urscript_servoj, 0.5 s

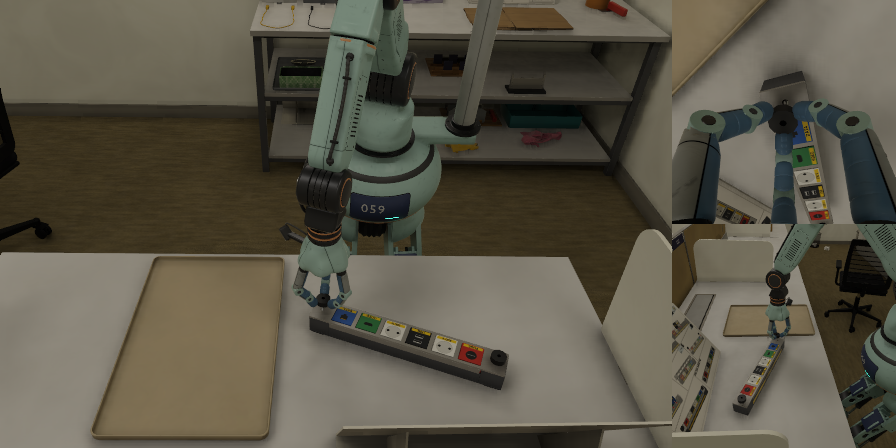R joints 17 28 115 6 28 -135, 401 -134 79, 1 0 -100, -39 92 -1, 22, tips 0 -20 146, 16 8 146, -17 10 146. Torso joints 244. Base. Camera 1164 -128 855, -79 2 -62, 1 100 2
servoj([0.3019, 0.4817, 2.0066, 0.0997, 0.4909, -2.3600])
rq_move(215)
set_thumb([0.000, -0.020, 0.146])
set_index([0.016, 0.008, 0.146])
set_middle([-0.017, 0.010, 0.146])
set_torso([0.244])
set_base([0.000, 0.000, 0.0000])

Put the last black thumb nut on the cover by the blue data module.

servoj([0.3001, 0.5044, 2.0199, 0.0928, 0.4508, -2.3539])
rq_move(242)
set_thumb([0.000, -0.011, 0.142])
set_index([0.005, 0.001, 0.140])
set_middle([-0.005, 0.003, 0.140])
set_base([0.000, 0.000, 0.0001])
